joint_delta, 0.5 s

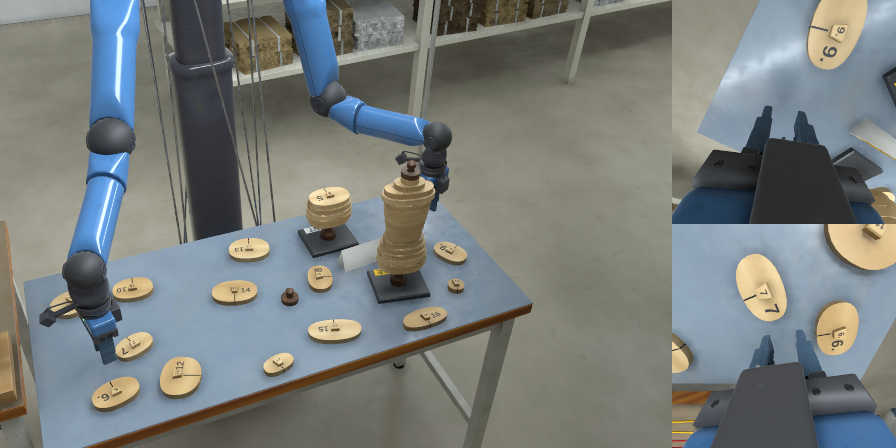R joints 22 36 42 0 -77 -124, 581 -423 50, 0 0 -100, 98 20 0, 34. L joints 34 9 86 0 -95 -7, 422 444 69, 0 0 -100, 44 -90 0, 34. Torso joints 728. Base. Camera 1660 -407 1166, -71 34 -62, 41 91 3

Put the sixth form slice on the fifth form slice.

R501494514500493499500 L501497505501499499500 B554500499
